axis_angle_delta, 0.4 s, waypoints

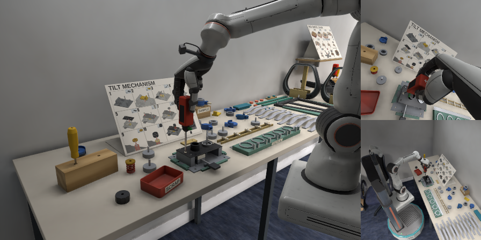R 556 76 232, 0 4 -100, 86 -51 -2, 35, tips 15 37 176, 34 91 178, 9 95 179, -14 60 79, -31 59 72. Base. Camera 121 881 476, 47 -83 -31, -87 -50 1

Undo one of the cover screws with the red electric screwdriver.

position: 0.0 0.0 -1.1; rotation: 0.12 -0.92 -0.38 0.1; gripper: 2.0; thumb: 0.7 3.8 -1.3; index: -0.3 -1.9 -0.7; middle: -0.1 -1.9 -0.8; ring: 0.0 0.0 0.0; little: 0.1 0.0 0.1
base: 0.0 0.0 0.0
